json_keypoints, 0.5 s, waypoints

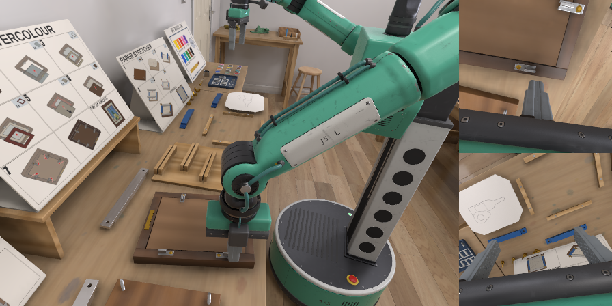R 578 8 1109, 0 0 -100, 0 100 0, 110. L 329 720 857, -1 0 -100, -94 -33 1, 0. Base. Camera 253 1063 1316, 24 -81 -54, -94 -33 7
{"right": {"points": [578.4, 8.5, 1229.2, 578.1, -56.7, 1109.3, 578.1, 73.3, 1109.1]}, "left": {"points": [329.9, 719.9, 976.9, 319.4, 716.2, 857.0, 338.2, 722.9, 856.8]}, "base": [0.0, 0.0, 0.000]}

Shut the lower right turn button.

{"right": {"points": [578.2, 9.1, 1229.3, 577.9, -56.3, 1109.5, 577.9, 73.7, 1109.1]}, "left": {"points": [332.5, 715.3, 962.3, 322.0, 711.8, 842.4, 340.9, 718.4, 842.2]}, "base": [0.0, -0.2, 0.000]}
